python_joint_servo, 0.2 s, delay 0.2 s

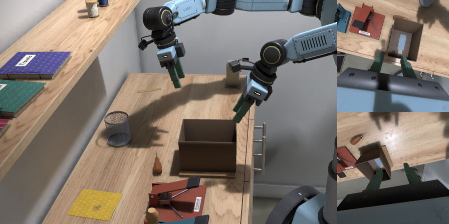R joints 99 30 -98 46 -69 100 63, 568 -281 234, -18 17 -97, -72 -70 1, 58. L joints 116 10 -124 86 -75 40 29, 544 -31 211, 36 -32 -88, -67 -74 0, 45. Torso joints 339. Camera 1313 828 893, -46 -73 -50, -82 56 -7
right.servo_j([1.726, 0.519, -1.715, 0.811, -1.204, 1.737, 1.108])
right.gripper.move(0.058)
left.servo_j([2.020, 0.168, -2.160, 1.502, -1.312, 0.695, 0.515])
left.gripper.move(0.045)
torso.move(0.339)

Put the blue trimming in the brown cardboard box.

finish()
